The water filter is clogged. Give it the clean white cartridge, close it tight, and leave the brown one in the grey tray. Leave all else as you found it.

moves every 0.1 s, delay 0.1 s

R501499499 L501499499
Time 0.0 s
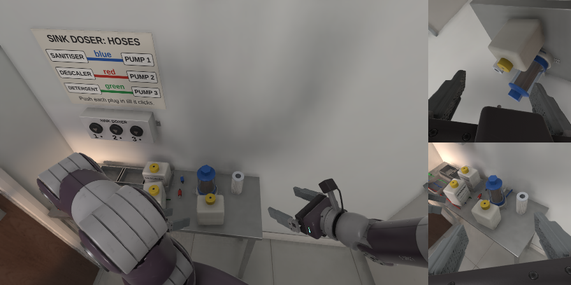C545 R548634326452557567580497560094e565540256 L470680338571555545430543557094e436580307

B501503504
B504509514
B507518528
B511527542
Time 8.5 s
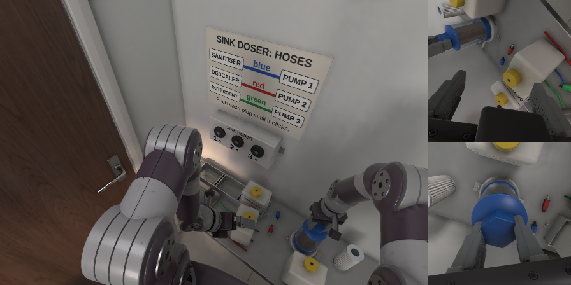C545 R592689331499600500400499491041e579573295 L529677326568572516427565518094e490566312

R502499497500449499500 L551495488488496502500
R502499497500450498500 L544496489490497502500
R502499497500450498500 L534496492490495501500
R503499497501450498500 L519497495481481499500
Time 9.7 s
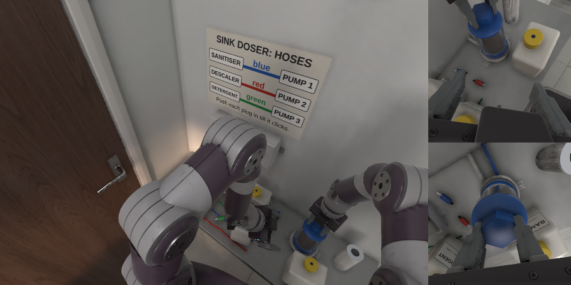C545 R592689330499600499573500432041e579573294 L552677322564577506496512401094e510564313

R503497499502490499500
L500499498500499500500
hold
hold
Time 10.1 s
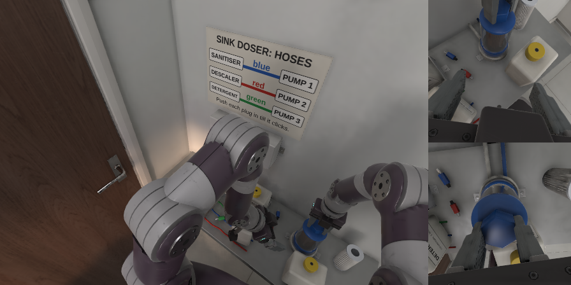C545 R592689330499600499584500446041e579573294 L552677322564577506510500401094e510564313

hold
hold
L501498498
L501498497
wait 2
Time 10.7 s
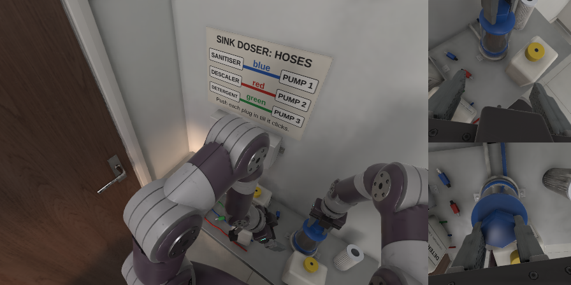C545 R592689330499600499584500446041e579573295 L552676321564577506510500400094e510563312

hold
R502497499502500499517
hold
R502497499
hold
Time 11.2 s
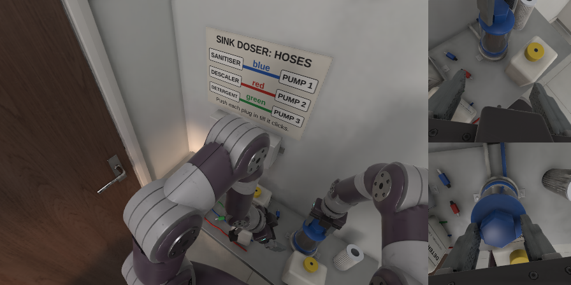C545 R592688331499600500584500446058e579572295 L552676322564577506510500400094e510563313

R500499500500512500500
R499499500500534500500
R499499500500548500500
R499499499501552500500
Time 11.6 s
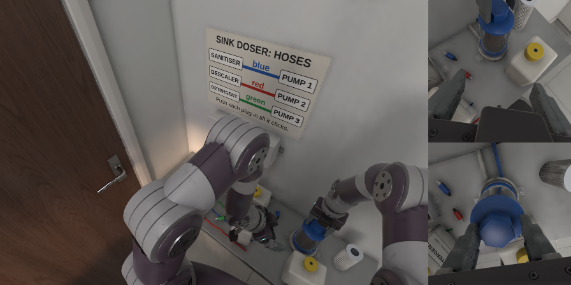C545 R592688331500600500561500421058e579572294 L552676322564577506510500400094e510563313

R500500499501552500500
R500500499500552501500
R499499499500553501500
R499499499500553500500
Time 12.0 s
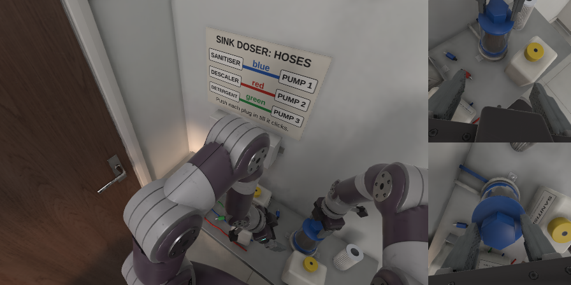C545 R592689331500600500485500401058e579572294 L552676322564577507510500400094e510563313

R499499499500552500500
R499499500500552500500
R500499500500552500500
R500500499500552501500
